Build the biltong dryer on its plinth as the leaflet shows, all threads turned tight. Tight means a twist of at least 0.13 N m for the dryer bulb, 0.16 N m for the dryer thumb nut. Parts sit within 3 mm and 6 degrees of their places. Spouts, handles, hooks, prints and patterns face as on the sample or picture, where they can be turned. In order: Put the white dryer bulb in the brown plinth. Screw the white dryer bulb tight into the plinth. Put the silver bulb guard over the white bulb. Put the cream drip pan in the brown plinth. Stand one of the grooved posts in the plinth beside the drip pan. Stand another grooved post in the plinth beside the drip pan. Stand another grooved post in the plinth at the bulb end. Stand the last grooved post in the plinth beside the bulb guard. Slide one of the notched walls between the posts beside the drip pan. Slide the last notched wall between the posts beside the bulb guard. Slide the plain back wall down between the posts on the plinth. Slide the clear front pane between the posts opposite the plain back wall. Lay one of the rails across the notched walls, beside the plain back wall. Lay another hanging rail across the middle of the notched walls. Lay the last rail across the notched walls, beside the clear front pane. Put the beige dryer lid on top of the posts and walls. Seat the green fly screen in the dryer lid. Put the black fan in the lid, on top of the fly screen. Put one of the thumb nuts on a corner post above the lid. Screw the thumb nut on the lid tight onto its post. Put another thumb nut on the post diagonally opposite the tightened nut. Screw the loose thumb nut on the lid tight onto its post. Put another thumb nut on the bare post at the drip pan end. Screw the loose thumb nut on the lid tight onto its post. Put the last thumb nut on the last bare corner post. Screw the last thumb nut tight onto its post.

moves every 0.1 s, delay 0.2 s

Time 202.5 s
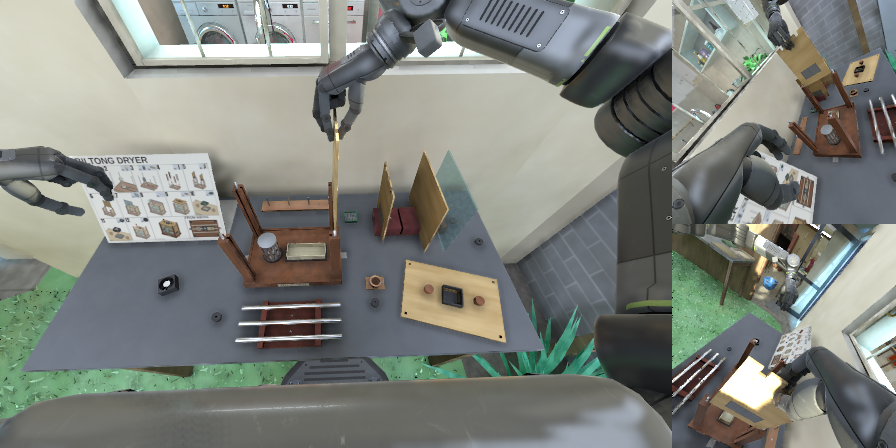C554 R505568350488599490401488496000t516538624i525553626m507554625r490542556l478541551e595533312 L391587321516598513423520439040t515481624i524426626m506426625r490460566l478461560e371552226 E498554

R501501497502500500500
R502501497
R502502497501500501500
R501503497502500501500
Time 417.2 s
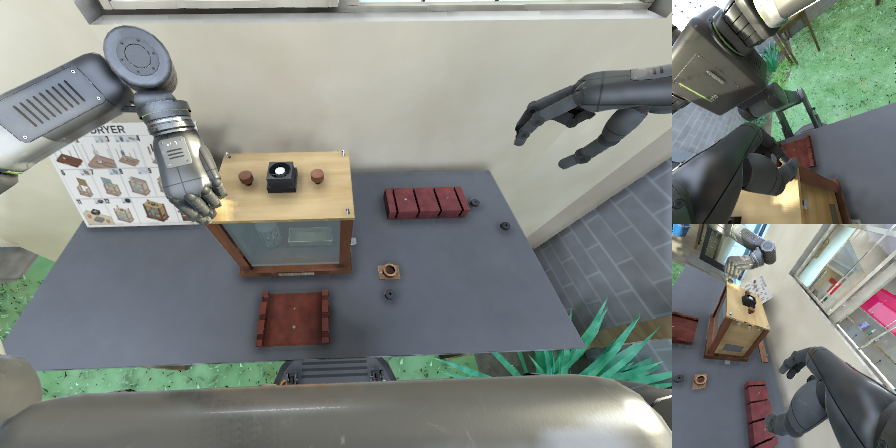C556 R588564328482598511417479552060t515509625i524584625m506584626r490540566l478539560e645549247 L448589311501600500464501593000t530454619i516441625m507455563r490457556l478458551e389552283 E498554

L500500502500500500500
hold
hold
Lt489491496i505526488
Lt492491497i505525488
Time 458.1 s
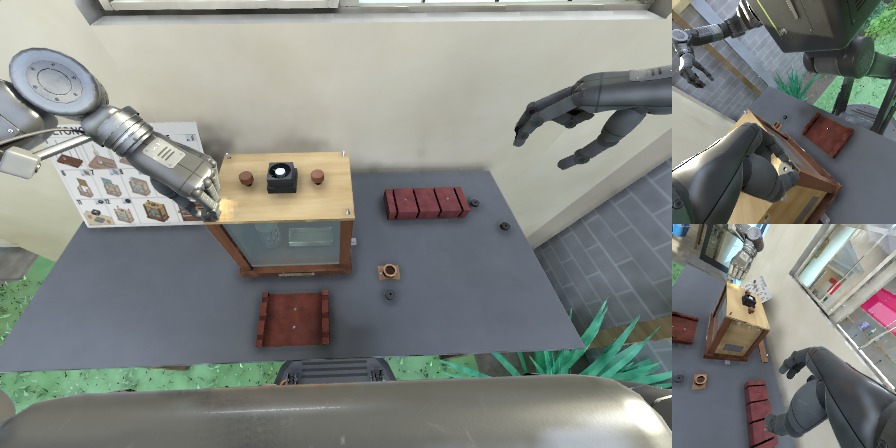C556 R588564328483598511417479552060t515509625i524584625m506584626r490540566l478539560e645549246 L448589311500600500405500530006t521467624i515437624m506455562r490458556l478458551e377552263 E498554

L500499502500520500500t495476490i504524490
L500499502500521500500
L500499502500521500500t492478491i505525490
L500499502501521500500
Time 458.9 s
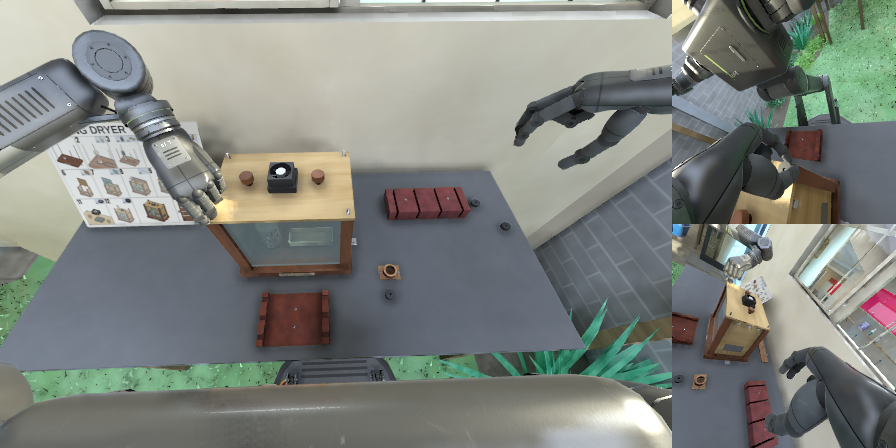C556 R588564328483598511417479552060t515509625i524584625m506584626r490540566l478539560e645549247 L447589311500600500437500578000t524462622i518441624m506455562r490457556l478458551e385552277 E498554

L504498505500507500500
L504498505500507500500
L504498505501508500500
L504498505501512500500
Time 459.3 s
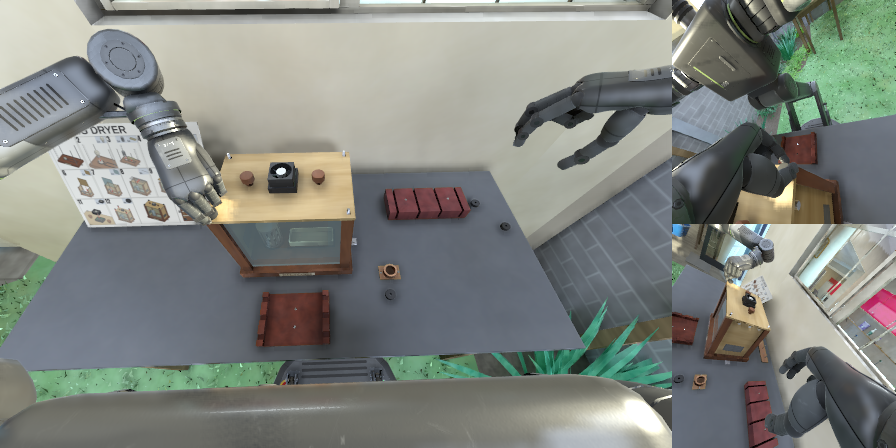C556 R588564328483598511417479551060t515509625i524584625m506584626r490540566l478539560e645549247 L447589311500600499447501585000t525458621i516440624m506455562r490457556l478458551e387551280 E498554

L504498505501516500500
L503498505501512500500
hold
hold
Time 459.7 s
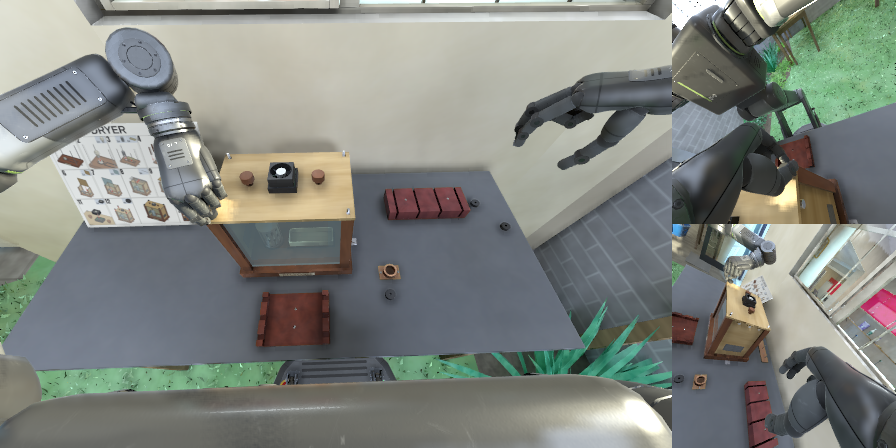C556 R588564328483598511417479552060t515509625i524584625m506584626r490540566l478539560e645549247 L447589311500600500464500593000t527456621i516440624m506455562r490457556l478458551e389552283 E498554

hold
L500500501500500500500
hold
L501499503t492486494i504524490
hold
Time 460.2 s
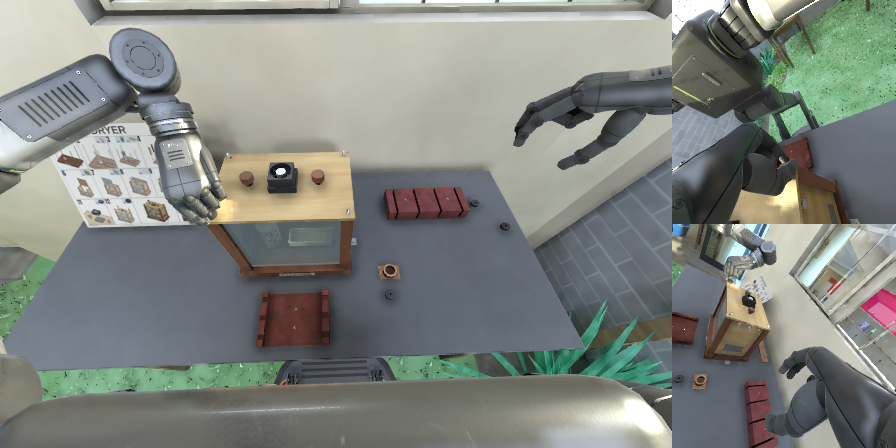C556 R588564328483598511417479552060t515509625i524584625m506584626r490540566l478539560e645549247 L447589311500600499465501594000t527454620i516441624m506455562r490457556l478458551e390552284 E498554

Lt494487494
Lt494493496i501516492m500500502r500500501l500500501
Lt491508502i498502498m500501506r500501504l501502503
Lt490523504i497487501m500500508r500502508l501502505
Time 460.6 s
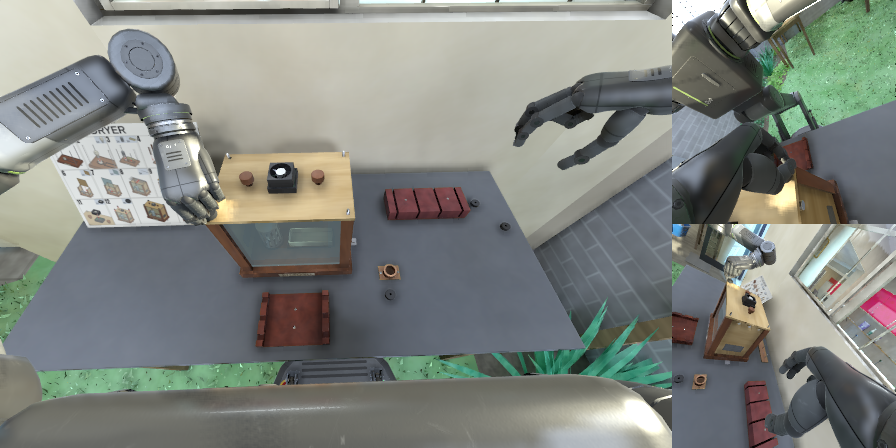C556 R588564328483598511417479552060t515509625i524584625m506584626r490540566l478539560e645549246 L447589311499600499466501594000t525452620i519445624m506455562r490457556l478458551e390552283 E498554

Lt490526505i497484502m500501510r500501505l500501504
Lt489528504i498483502l500501503
Lt486530504i499492501r500500502l500500502
Lt484532503i500498500
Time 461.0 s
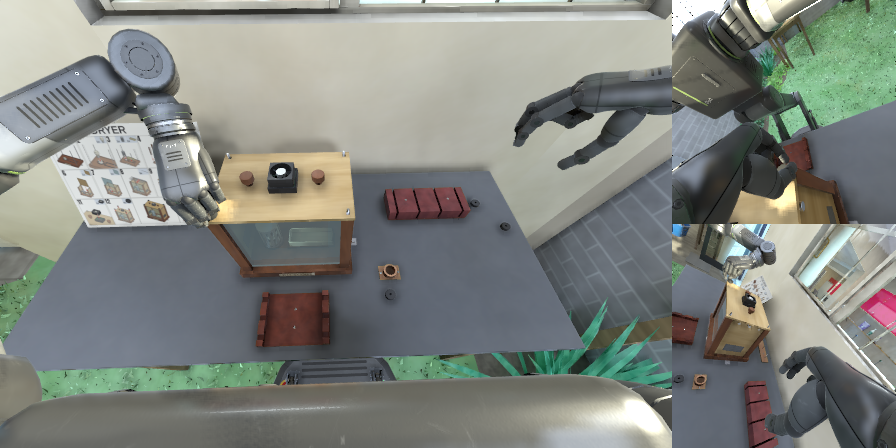C556 R588564328483598511417479552060t515509625i524584625m506584626r490540566l478539560e645549247 L447589310499600499466501594000t524458620i516434625m506456571r490459562l479460556e390552283 E498554

Lt482534503i500501500r500500502l500500502
Lt481532501r500500502
Lt500499500i500501500
L500498499501492500500t507487501r500501501l501500501
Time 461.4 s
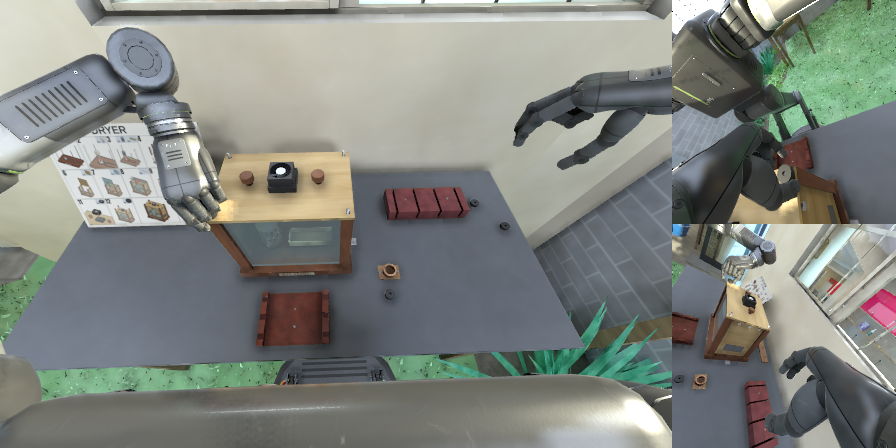C556 R588564328483598511417479551060t515509625i524584625m506584626r490540566l478539560e645549247 L447589311500600500465500594029t512486624i515427626m506457574r490459564l478461558e390552284 E498554

L501497500501482499500t508484501
L500498501500476499500
L499499500500475500500
L499500500500475500500
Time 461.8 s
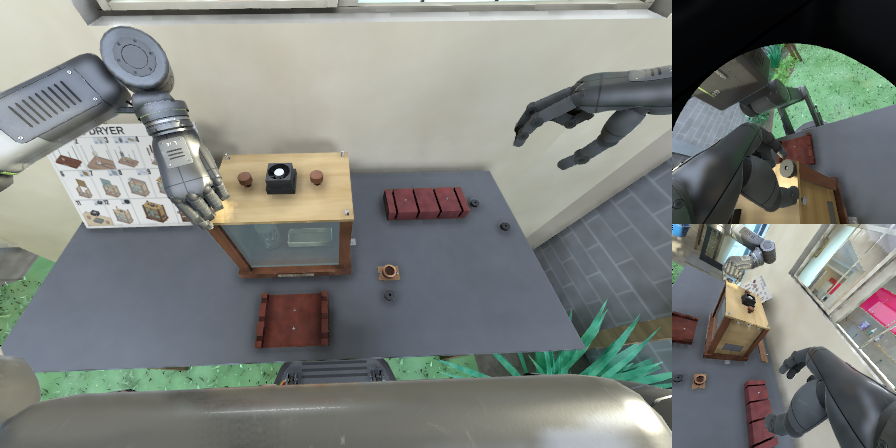C556 R588564328482598511417479552060t515509625i524584625m506584626r490540566l478539560e645549246 L448589311500600500453500588026t513483625i515427626m506457574r490460566l479461559e388552281 E498554

L499500500500475500500t501499500e486497480
L500499499500475499500
L500499499500475499500
L499500500500475500500
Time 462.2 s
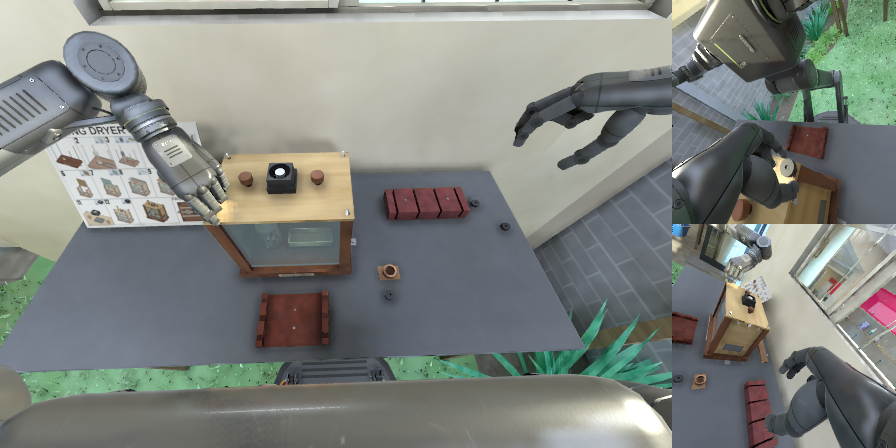C556 R588564328482598511417479552060t515509625i524584625m506584626r490540566l478539560e645549246 L448589312499600500423500564022t514479625i515427626m506457574r490460566l479461559e383552274 E498554

L499499500500475500500
L499499500501475500500
L499500499501475500500
L499500499500475500500
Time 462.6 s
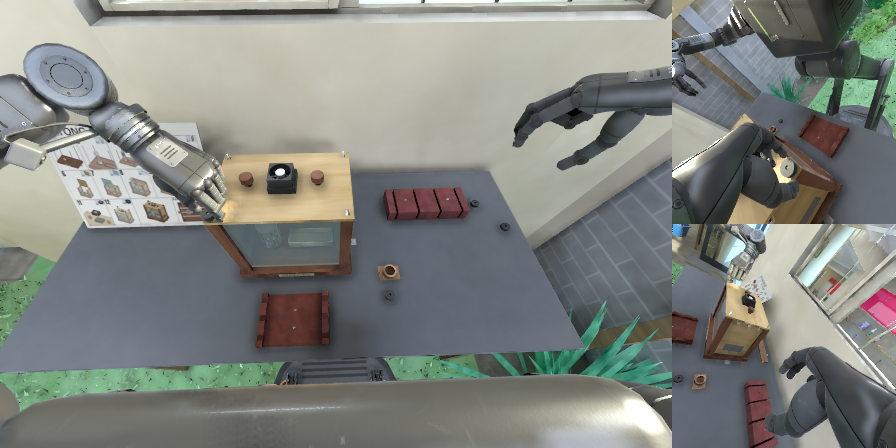C556 R588565328482598511417479552060t515509625i524584625m506584626r490540566l478539560e645549246 L448589312500600500405500531022t515479625i515427626m506457574r490460566l479461559e378552265 E498554

L500499500500475499500
L500499500500475499500
L499499500500475500500
L499499500500483500500
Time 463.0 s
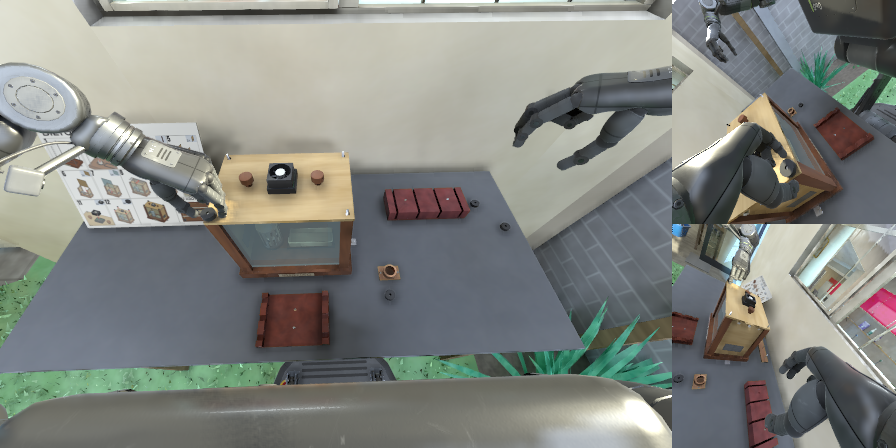C556 R588564328482598511417479552060t515509625i524584625m506584626r490540566l478539560e645549246 L448589312500600500400500493022t515479625i515427626m506457574r490460566l479461559e374552256 E498554

hold
L500500500500499500500
L500500501t500498500i500502500
Lt500496499i500504499
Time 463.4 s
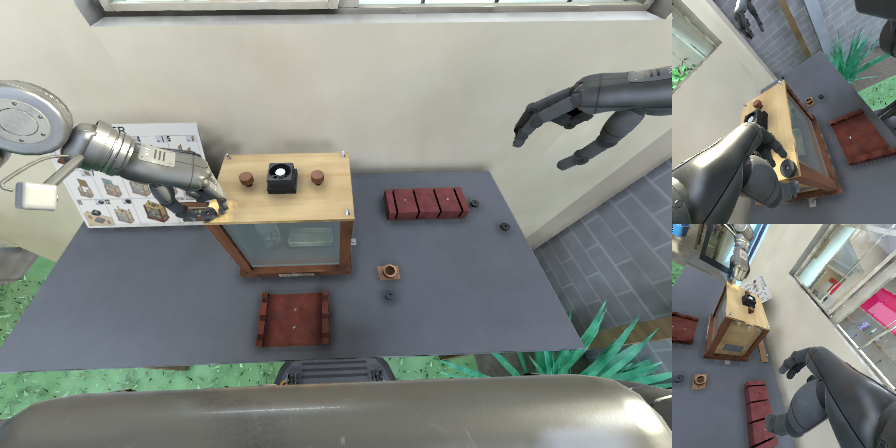C556 R588564328482598511417479552060t515509625i524584625m506584626r490540566l478539560e645549246 L448589312500600500405500469022t515479625i515427626m506457574r490460566l479461559e373551251 E498554

Lt500499500i500501500
hold
Li500499500
hold
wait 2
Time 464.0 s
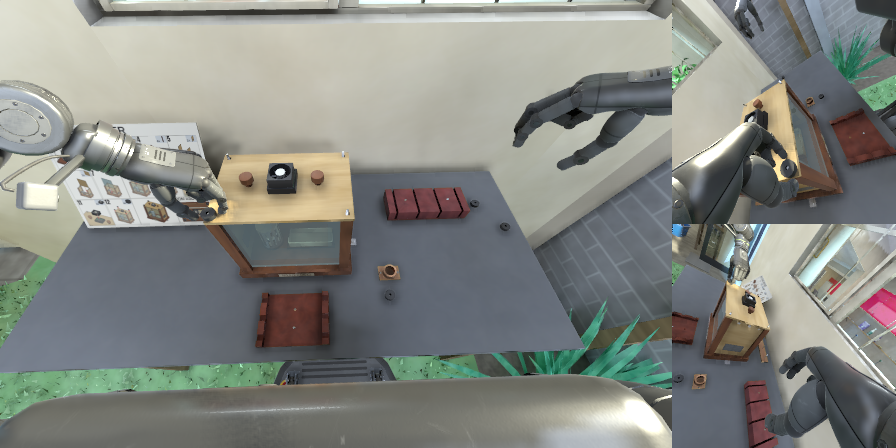C556 R588564328482598511417479552060t515509625i524584625m506584626r490540566l478539560e645549246 L448589312500600500405500469020t515478625i515429625m506457574r490460566l479461559e373551251 E498554

Lt500496500i500502501
Lt500494500i500504501
Lt500494500i500505500
Lt500495500i500507500
Lt500495500i500507500
Lt500500499i500506500
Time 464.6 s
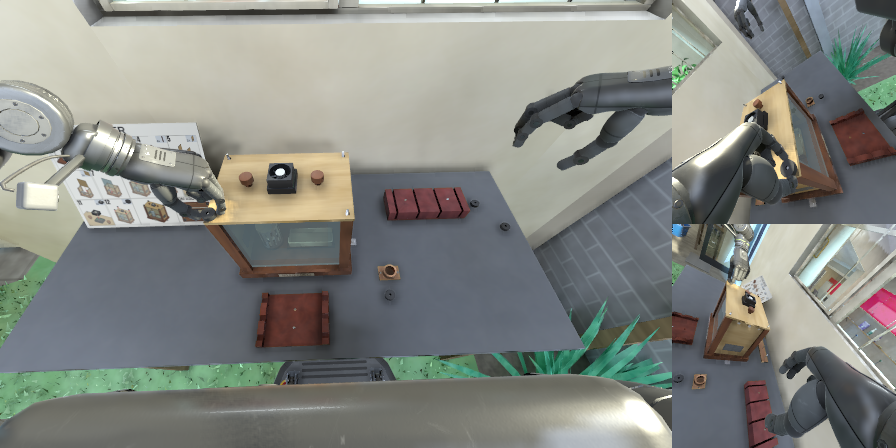C556 R588564328482598511417479552060t515509625i524584625m506584626r490540566l478539560e645549246 L448589312500600500405500469012t515472625i515433626m506457574r490460566l479461559e373551251 E498554

Lt501492497i501508497m500500499
Lt501483495i502516494m500500497r500500497l500500498
Lt502476492i504522491
Lm500500497r500500497l501500497
Li504522492m500500497r500500497
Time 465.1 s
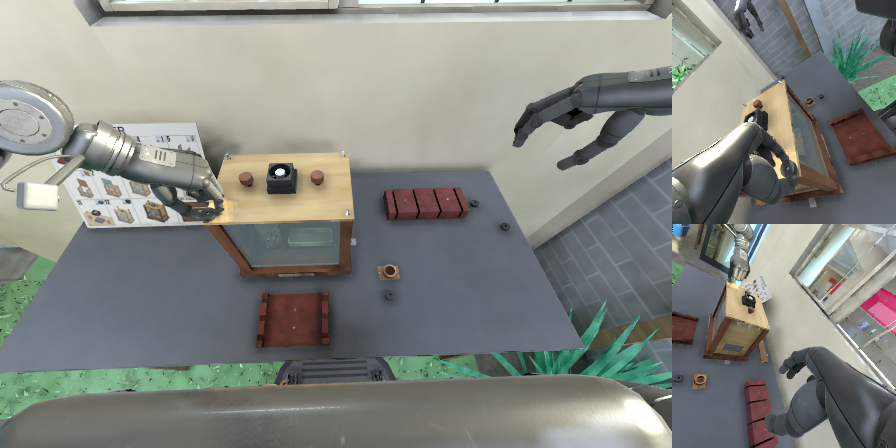C556 R588565328482598511417479552060t515509625i524584625m506584626r490540566l478539560e645549246 L448589312500600500405500469009t515471624i515436625m506456573r490460565l479461559e372551251 E498554

Lt502477492m500500497r500500497l501499498
Lm500500497r500500497l500500498
L500499499500501500500
L500499499500508500500m500500497r500499497l500500498
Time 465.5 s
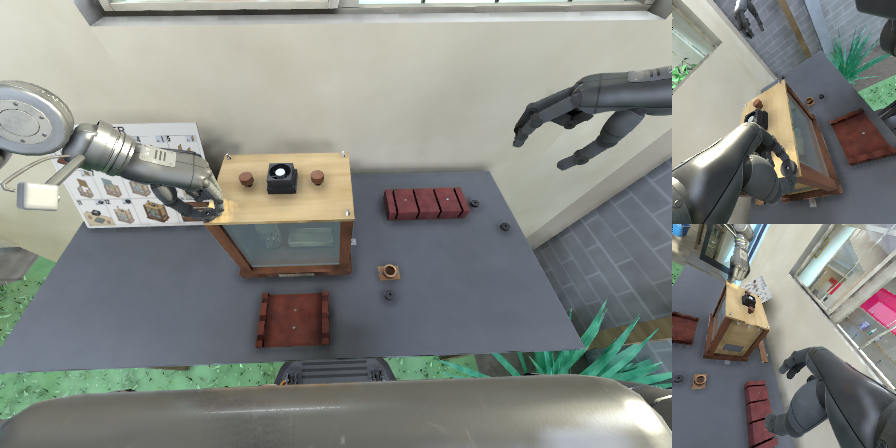C556 R588564328482598511417479552060t515509625i524584625m506584626r490540566l478539560e645549246 L448589312500600500405500469008t515470624i517436626m507456569r490460561l479461556e373551251 E498554

L500499500500516500500e504497512
L500499500500520500500t502478492m500500497l500499498
L500499499500521500500m500500497r499499498l500499498
L500500498500521500500
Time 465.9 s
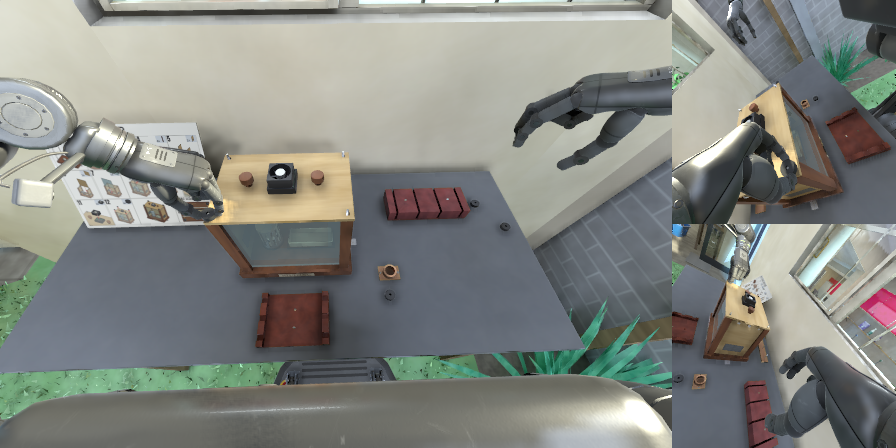C556 R588564328483598511417479552060t515509625i524584625m506584626r490540566l478539560e645549246 L448589312500600500402500480008t517470624i516436626m507456566r490459558l479460553e373551253 E498554

L500499498500521501500
L500499498499521501500t495478492m500499499r500498499l500499499
L500499498499520500500
L499499497500515500500t491479493i504523491
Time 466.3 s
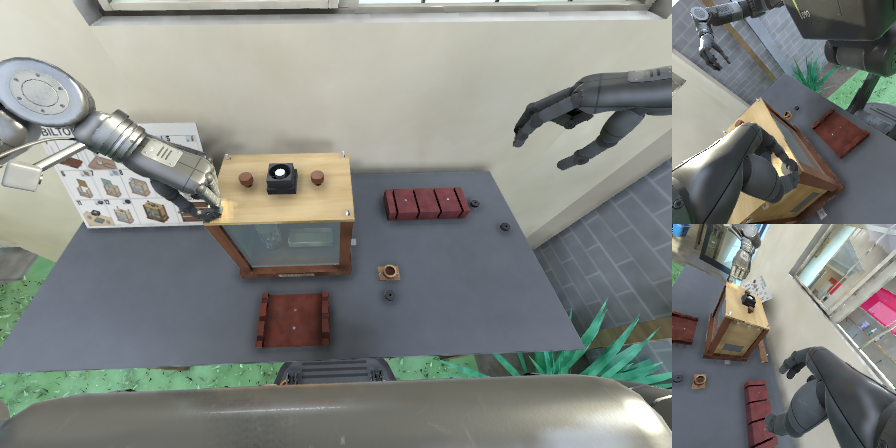C556 R588565328483598511417479552060t515509625i524584625m506584626r490540566l478539560e645549246 L448589312500600501401500511008t522469624i515436626m507456563r490459556l478459551e375551259 E498554

L499499498500496500500
L499499499t488479493
hold
hold
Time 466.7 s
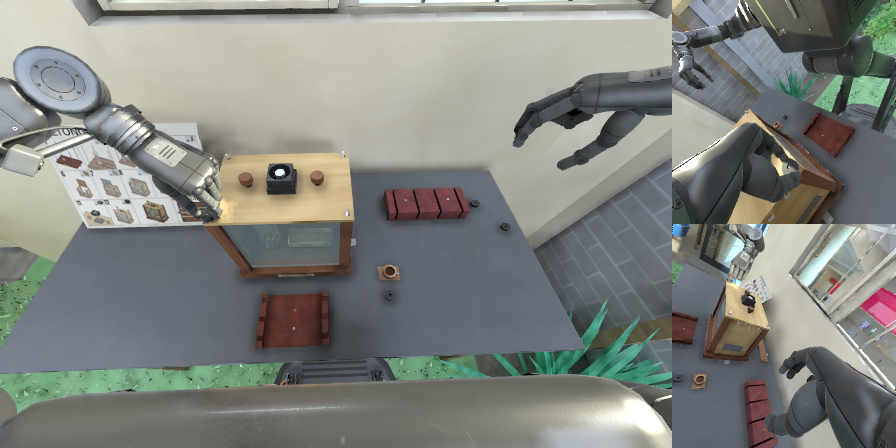C556 R588565328482598511417479552060t515509625i524584625m506584626r490540566l478539560e645549245 L448589312500600500403500524008t524469624i515436625m507455563r490457556l478458551e377552263 E498554

Lt488479492i504524491
Lt492485495i503517494
Lt497496499i501505499
Lt500501500i500499500
Lt500502500i500499500
Lt499502500i500499500
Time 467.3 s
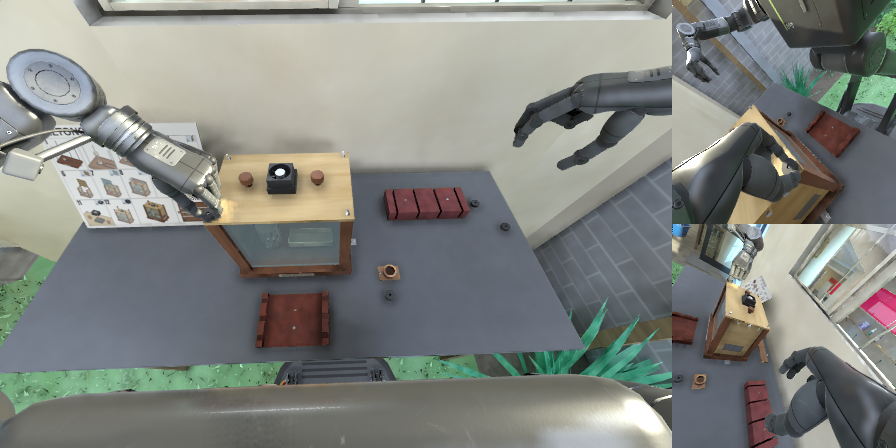C556 R588565328482598511417479552060t515509625i524584625m506584626r490540566l478539560e645549246 L448589312500600500402500521009t523469624i515435626m507455563r490457556l478458551e377552262 E498554

Lt499502500i500498500
Lt497506500i500495500m500500502r500501502l500501501
Lt495509500i500492499m500501506r500502504l500501504
Lt494507500i500494499m500501508r500503505l500501503
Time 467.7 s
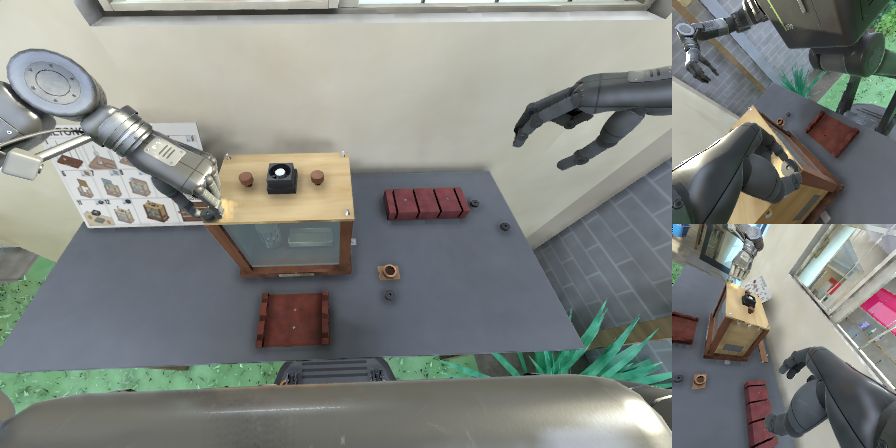C556 R588564328482598511417479552060t515509625i524584625m506584626r490540566l478539560e645549246 L448589312500600500402500522013t523472624i515432626m507455563r490457556l478458551e377552263 E498554

Lt495504500i500497500m500501507r500501506l501501505
Lm500500505
Lt498501500m500500504r500500504l500500503
Ll500500502
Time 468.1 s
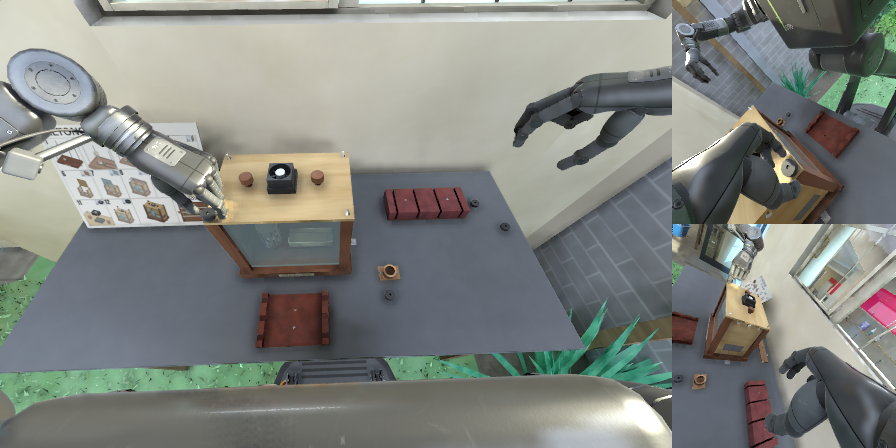C556 R588564328482598511417479552060t515509625i524584625m506584626r490540566l478539560e645549246 L448589312500600500402500522023t517480624i515426625m507457571r490460562l478460556e377552263 E498554

Lr500500502
hold
Lr500500501l501500501
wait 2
Rt500498500i499504501m500494498 Ll500501501
Rt500491501i496511501m499478488
Rt500484499i494517499m499465470
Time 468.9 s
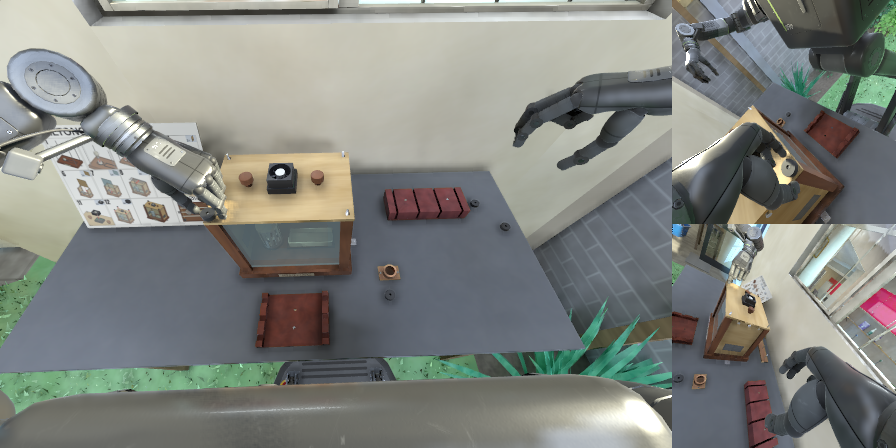C556 R588564328482598511417479552060t515509625i524584625m506584626r490540566l478539560e645549246 L448589312500600500402500522024t516480624i515426626m507457574r490460566l479460559e377552263 E498554

Rt500482498i494516497m500467457
Ri495510498m501482466
Ri497505499
Rm500498493
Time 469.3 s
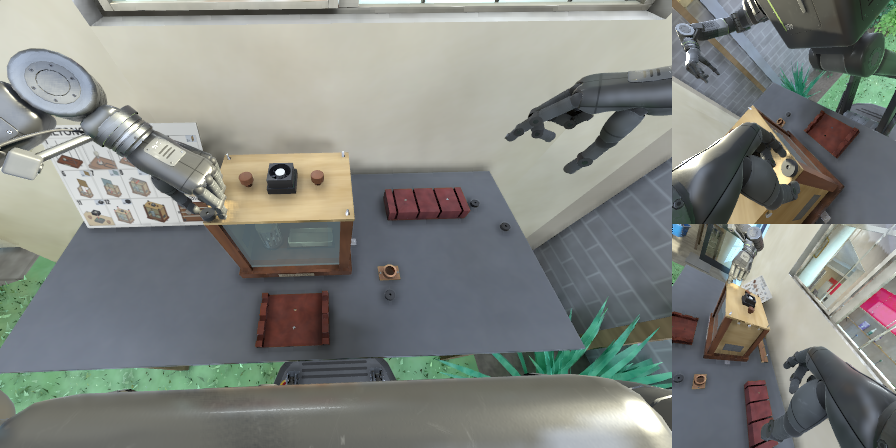C556 R588564328482598511417479552065t515494624i518601625m505549596r490540566l478539560e645549246 L448589312500600500402500522024t516480624i515426626m507457574r490460566l479461560e377552263 E498554

Rm500500495
R500501501t500507501i500497501e500506502 L500498500e500505502
R502506504500502500500t500511501i500492501 L500491500
R505514508499505499500t500513501i500488501 L498484500500499500500
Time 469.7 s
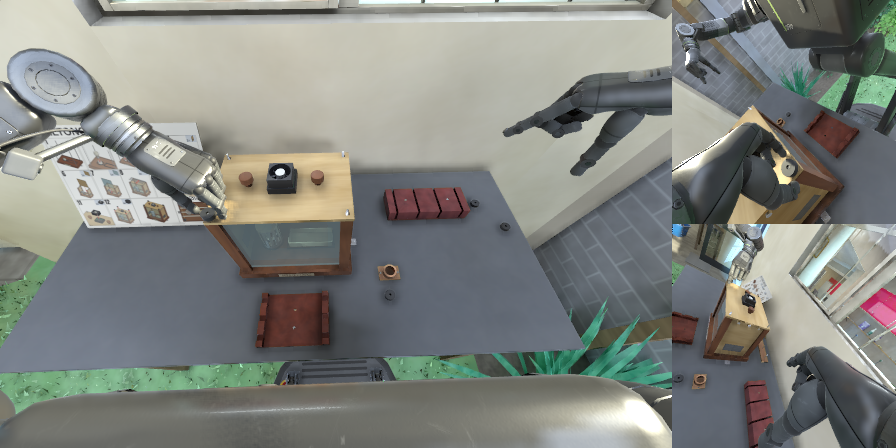C556 R588564328482598511417479552071t515488623i515605624m506543576r490540566l478539560e645549246 L448589312500600500402500522024t516480624i515426626m507457574r490460566l479461560e377552263 E498554

R509524514498509499500t500513500i500489500 L491479501501496499500
R513536520497513499500t500513500 L482481501500492498500
R515542523497515498500t500513500i500493499 L472484503500487497500
R515543524498515498500t500514500i500489500 L465486505501484496500
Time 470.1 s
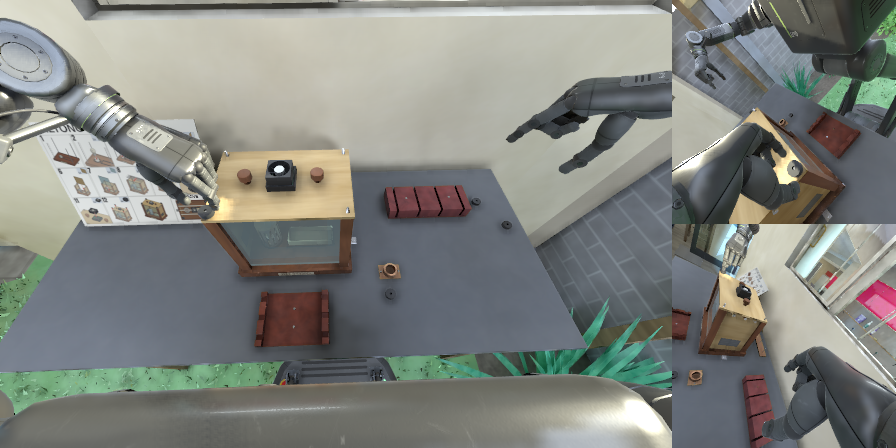C556 R591569331484598511421481558050t515502624i515592626m506544574r490540566l478539560e645550246 L446581312501600501402500519024t516480624i515426626m507457574r490460566l479461560e376550261 E498554

R515544524498515498500t500505500i500488500 L463487505501483496500
R516544525497515498500t500503500i500489500 L463487504501482496500
R517545526497516498500t500501500i500495500 L463487505501482496500
R517545526498516498500t500502500i500497500 L463487505501482496500
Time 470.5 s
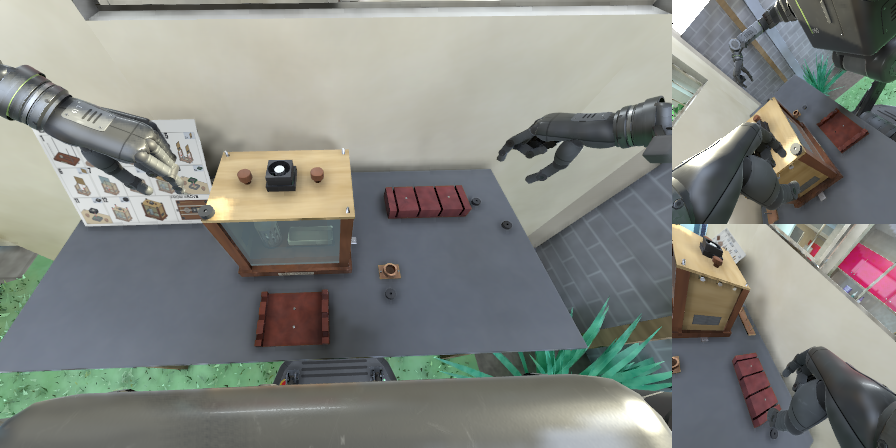C556 R598589342489599509435486575030t515517624i515580625m506544574r490540566l478539560e645551248 L433575313506600503400506497024t516480624i515426626m507457574r490460566l479461560e372550250 E498554

R516544525498515498500t500503500 L464488505500482496500
R516544525497515498500i500495500m500500499r500500499l500500499 L463488504500482496500
R516544525497516497500i499499500m501500500r500499500l501500500 L463487504501483496500
R516544525498516497500t500504499i500496499r500500499e491507529 L466487505501484496500
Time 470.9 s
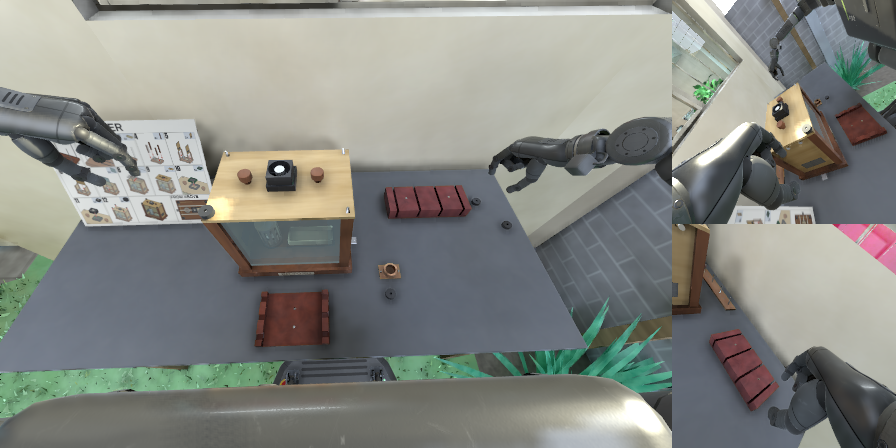C556 R605609353493600507454491588026t515518624i516575625m506544574r490540566l478539560e643553256 L417569315511599506406513469024t516480624i515426626m507457574r490460566l479461560e370550238 E498554

R516543525498515498500t500501500i500501500m500500501r500500501e489507531 L470489504501485496500
R516541525498515498500t500499500 L475491503501488497500
R514536521498513498500 L483494502500492499500
R511529517499510498500t500499500 L491496502500495500500
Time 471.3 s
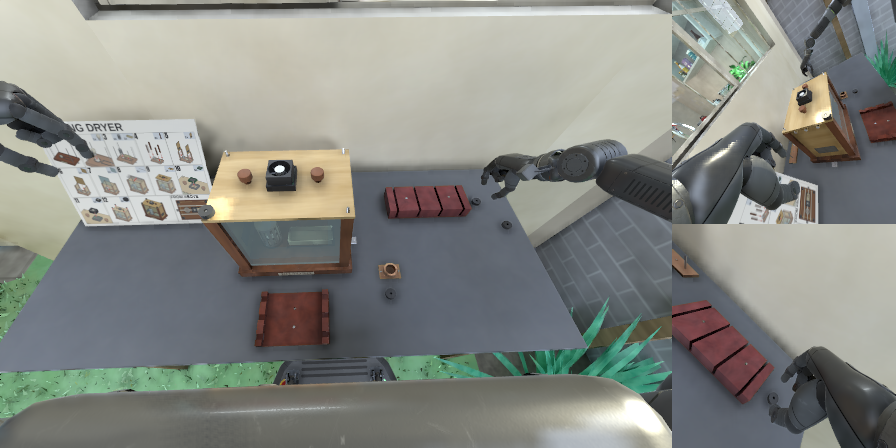C556 R612628364497600503476497597021t515521624i515572625m507544574r490540566l479539559e639556268 L402564317516598511417519447024t516480624i515426626m507457574r490460566l479461560e370549231 E498554

R509521513499508499500 L496498500500497500500
R506513508499505499500
R503506504500503499500 L500499499
hold
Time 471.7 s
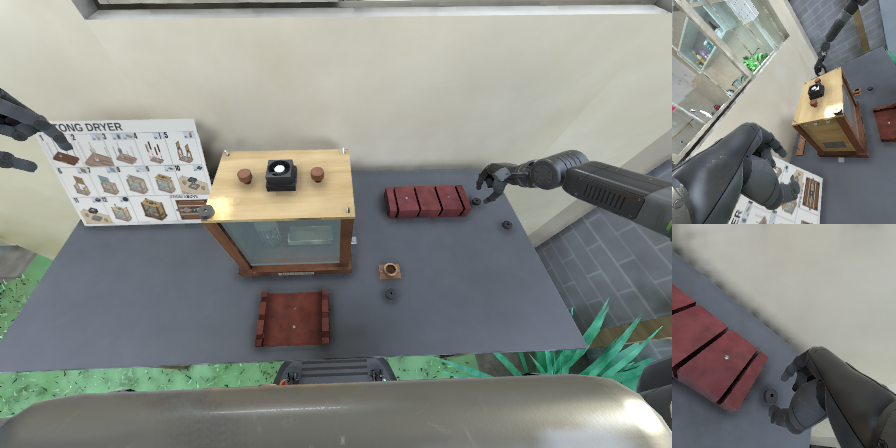C556 R617642371500600500492500600023t515520624i515573625m506544575r490540566l479539560e634561277 L397562317516598513423520440024t516480624i515426626m507457574r490460566l479461560e370549229 E498554

hold
hold
hold
R500499499 L501499500
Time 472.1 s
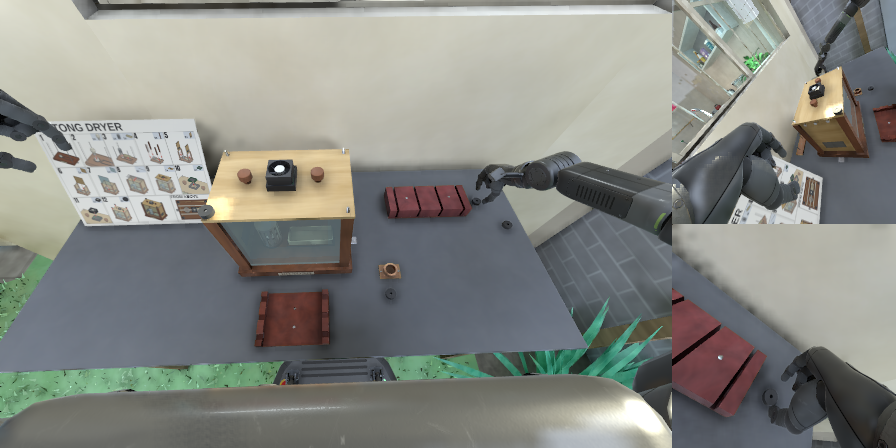C556 R618644372500600500494500600023t515520624i515573625m506544575r490540566l479539560e633562279 L397562317516598513423520440024t516480624i515426626m507457574r490460566l479461560e370549229 E498554

R500498499
R501498499 L501499500
hold
hold
R500500500
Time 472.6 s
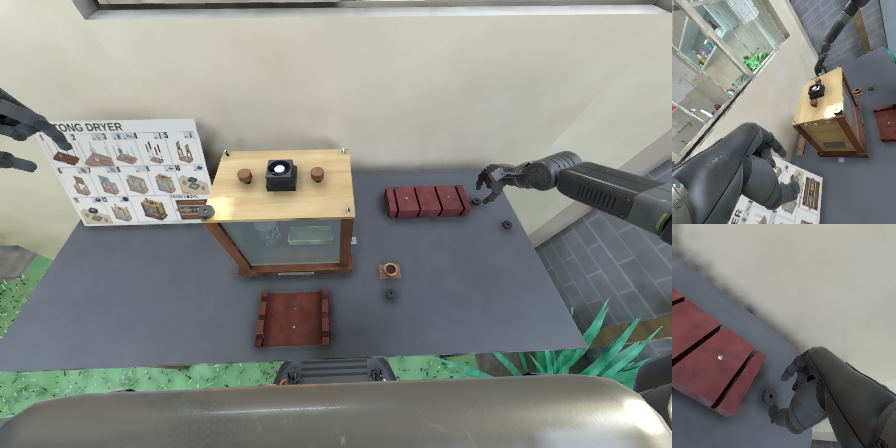C556 R618643372500600500494500600023t515520624i515573625m506544575r490540566l479539560e633562279 L397562317516598513423520440024t516480624i515426626m507457574r490460566l479461560e370549229 E498554

R500504500
R500509500
R500513499
R500516499
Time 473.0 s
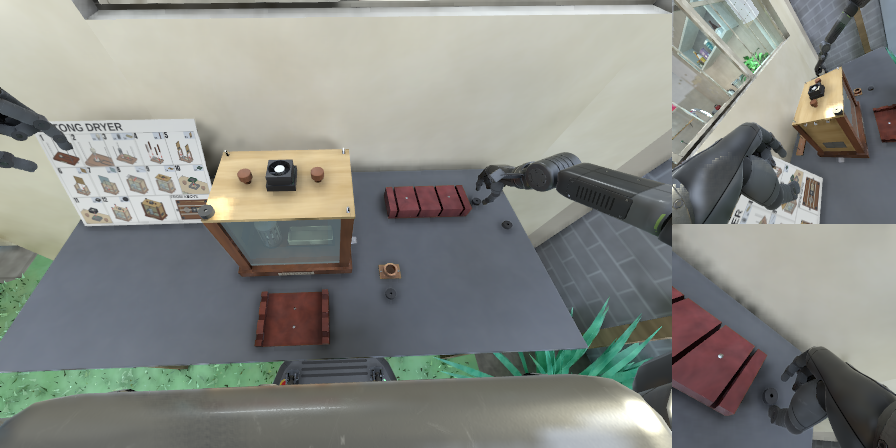C556 R618645372500600500494500600023t515520624i515573625m506544575r490540566l479539560e633562279 L397562317516598513423520440024t516480624i515426626m507457574r490460566l479461560e370549229 E498554

R501514500
R500509500
R500503500
hold
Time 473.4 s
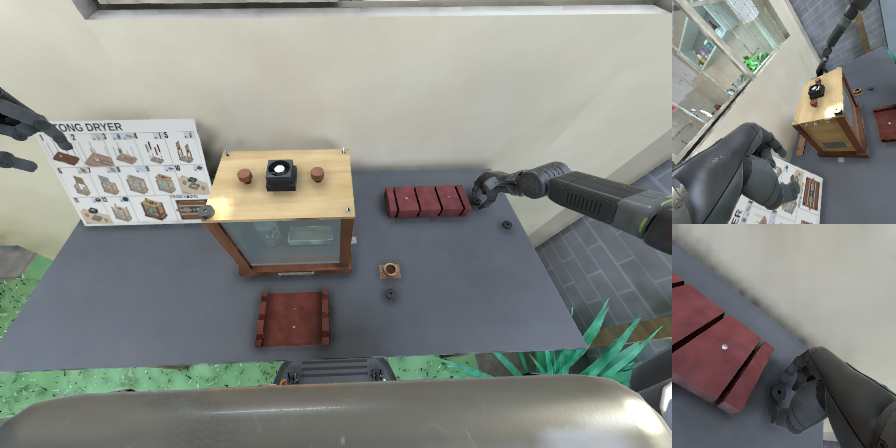C556 R618651372500600500494500600023t515520624i515573625m506544575r490540566l479539560e631565280 L397562317516598513423520440024t516480624i515426626m507457574r490460566l479461560e370549229 E498554

hold
Rt500503500i500497500
Rt500505500i500495500
hold
Rt500504500i500495500
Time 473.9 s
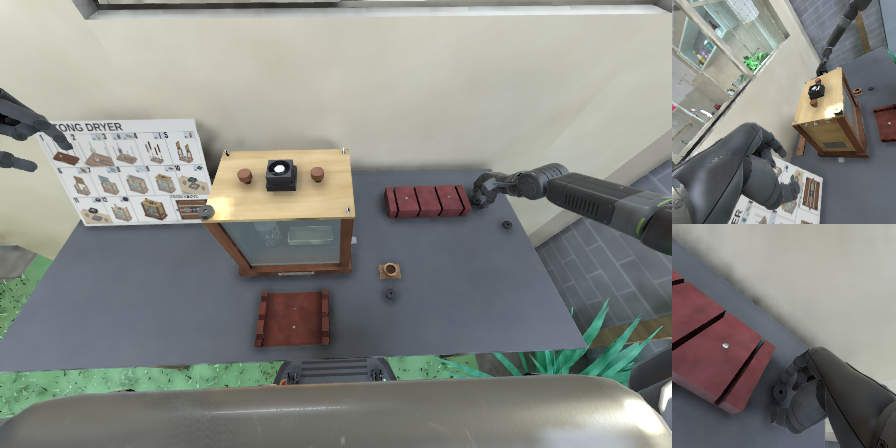C556 R618651372500600500494500600022t515521624i516572625m506544575r490540566l479539560e631566281 L397562317516598513423520440024t516480624i515426626m507457574r490460566l479461560e370549229 E498554

Rt500504500i500495500
Ri500495500
Rt500504500i500495500
Rt500504500i500495500
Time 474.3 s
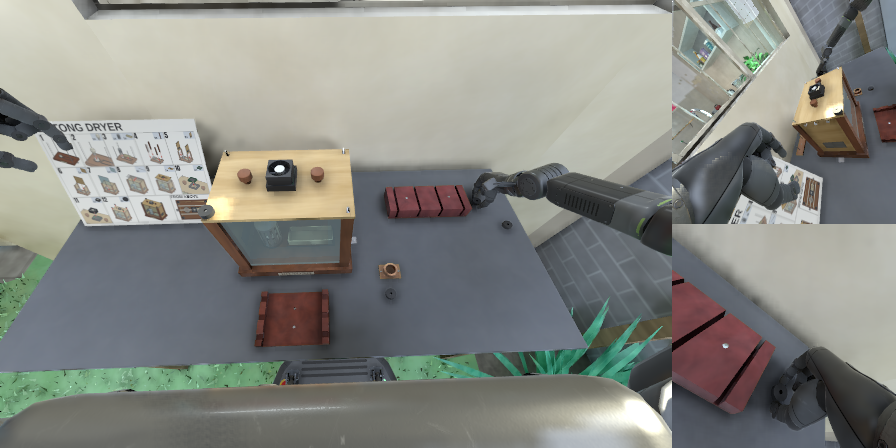C556 R618651372500600500494500600013t515526624i516566626m506544575r490540566l479539560e631566281 L397562317516598513423520440024t516480624i515426626m507457574r490460566l479461560e370549229 E498554

Rt500502499i500497499m500500499r500500499
Rt501506498i501493497m500500497r500500497l500500498
Rt501508498i501492497
Rt501509498i501492498m500500497r500500497l500500497
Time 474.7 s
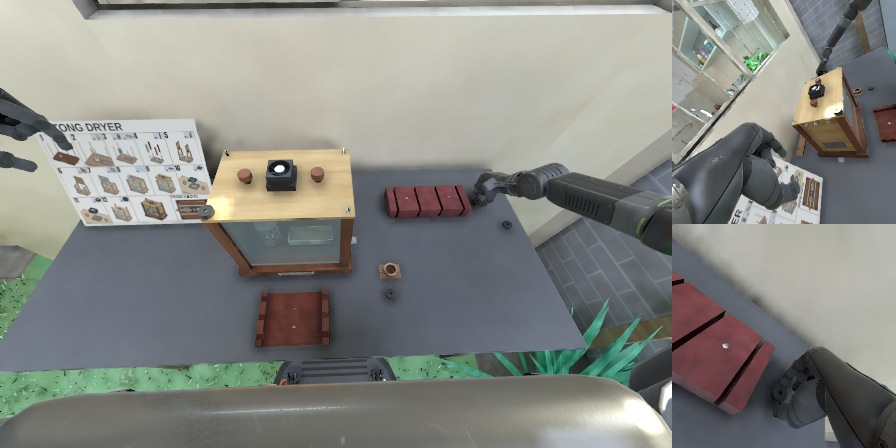C556 R618651372500600500494500600011t515527624i516564626m506544574r490540566l479539560e631566281 L397562317516598513423520440024t516480624i515426626m507457574r490460566l479461560e370549229 E498554

Rm500500497r500500497
Rm500500497r500500497l501500498
Rm500500497r500500497l501501498
hold
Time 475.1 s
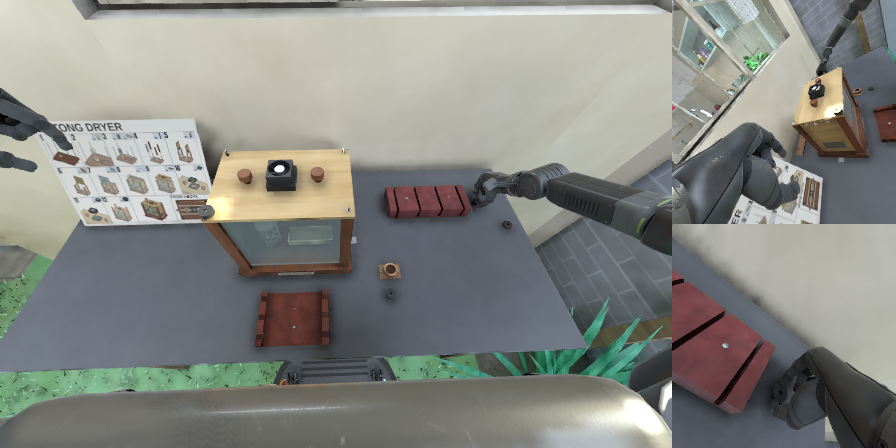C556 R618651372500600500494500600010t515528624i516563625m506544570r490540562l479539556e631566281 L397562317516598513423520440024t516480624i515426626m507457574r490460566l479461560e370549229 E498554

R500498500m500500497r500500497l500500498
R500495500
R499489499m500500497r500501497l500500498
R497483499500499501500
R490477498500497501500m500500497l500501498
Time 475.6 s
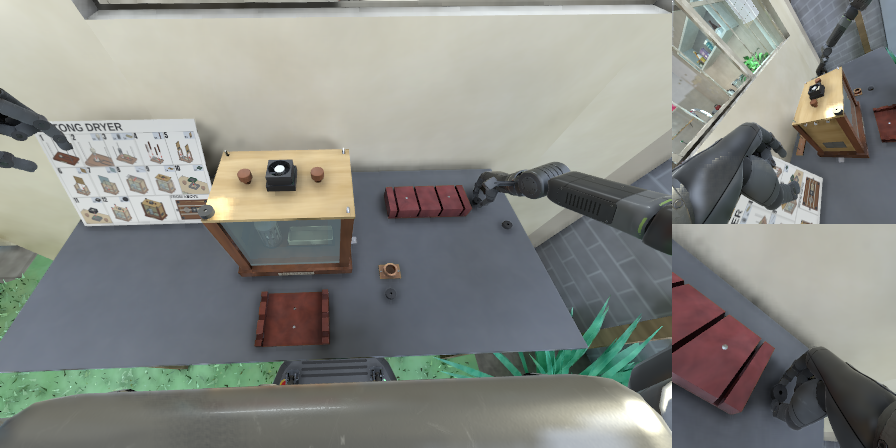C556 R618650372501600500494500600010t515528624i516563625m506544566r491540558l479540553e631565280 L397562317516598513423520440024t516480624i515426626m507457574r490460566l479461560e370549229 E498554

R481474497500496500500e505486495
R471472496500495500500m500501498r499501499l500501499
R464473495500493500500
R460473494500492500500
